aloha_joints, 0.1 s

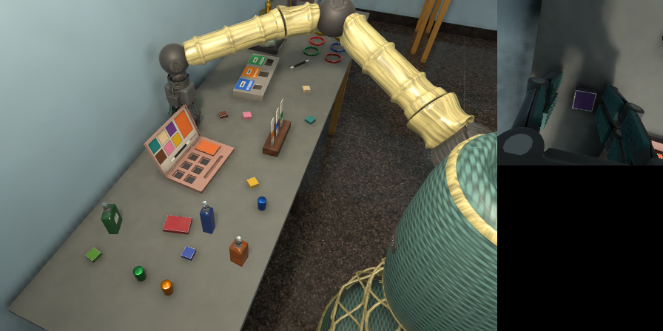R joints 115 38 59 80 -68 -80 -51, 876 -284 23, -1 0 -100, -100 9 1, 57. Torso joints 424. Camera 395 515 795, 21 -64 -74, -95 -31 0
[2.002, 0.670, 1.024, 1.393, -1.187, -1.390, -0.891, 0.50, 0.424]

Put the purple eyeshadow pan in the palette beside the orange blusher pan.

[2.005, 0.671, 1.021, 1.402, -1.196, -1.382, -0.883, 0.20, 0.424]
